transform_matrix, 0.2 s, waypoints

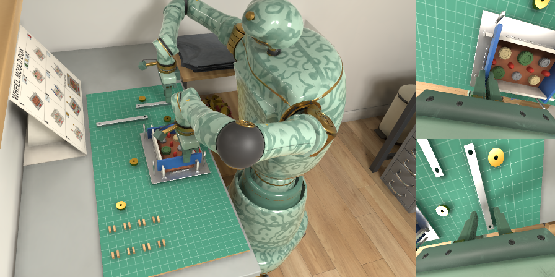R 389 -256 49, 0 0 -100, -2 -100 0, 34. L 405 89 76, 0 0 -100, 0 -100 0, 5. Base. Camera 598 775 867, -25 -67 -70, -95 29 6
right matrix: 1.000 -0.023 -0.002 0.389 -0.023 -1.000 0.000 -0.256 -0.002 0.000 -1.000 0.049; gripper: 0.034
left matrix: 1.000 -0.002 -0.004 0.405 -0.002 -1.000 0.001 0.089 -0.004 -0.001 -1.000 0.076; gripper: 0.005
base: 0.000 0.000 0.000

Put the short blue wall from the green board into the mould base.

left matrix: 1.000 -0.002 -0.003 0.406 -0.002 -1.000 0.001 0.089 -0.003 -0.001 -1.000 0.067; gripper: 0.000
